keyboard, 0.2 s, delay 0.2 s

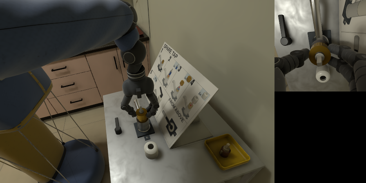R -38 447 410, -1 100 0, 100 1 7, 36, tips 0 -33 176, 15 26 178, -15 26 178. Base. Camera 561, -8 63 77, 99 12 0

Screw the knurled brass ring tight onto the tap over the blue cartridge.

> r1 x15 thumb 0 -13 5 index 0 12 5 middle 0 12 5
